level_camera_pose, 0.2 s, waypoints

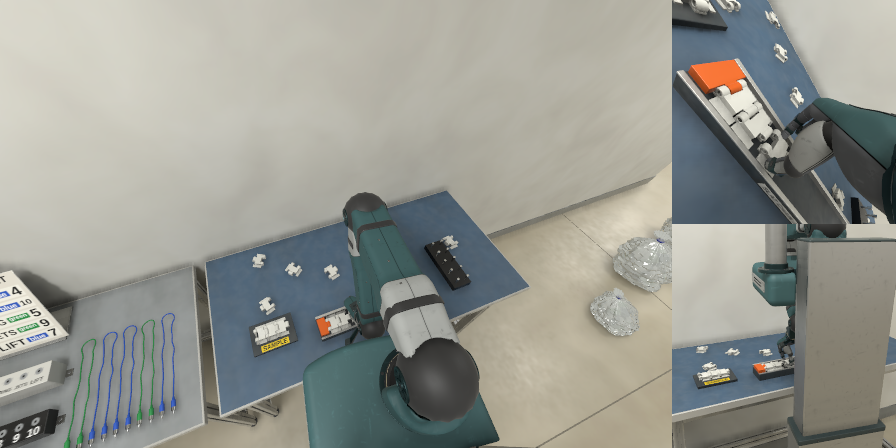R 72 1015 368, 17 98 9, -48 0 88, 24, tips 15 20 125, 15 73 126, 7 45 63. Base. Camera 1925, 0 79 61, 100 0 0
R518754342517598509452500588024t500500500i500500500m500500500 B500500500

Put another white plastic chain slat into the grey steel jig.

R515754341514599508452500588008t502510498i502490498m500500501
